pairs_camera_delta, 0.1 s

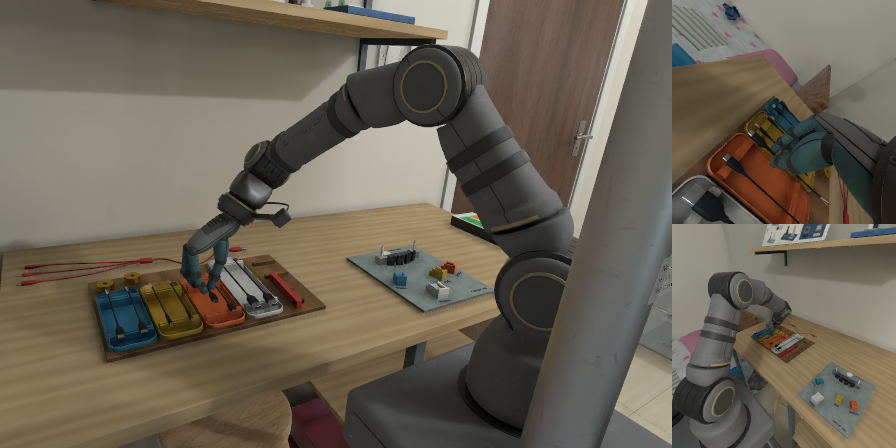R -208 97 723, -9 94 34, -84 11 -53, 0, tips 12 34 105, 20 47 106, 5 47 105. Base. Camera 409, 9 -94 -33

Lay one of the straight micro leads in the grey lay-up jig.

position x=+0 y=-4 z=-1 grip=-1 thumb thumb_x=+0 thumb_y=+2 thumb_z=+0 index index_x=+0 index_y=-1 index_z=+0 middle middle_x=+0 middle_y=-1 middle_z=-1 | base forward=+0 left=+0 turn_left=+0.0
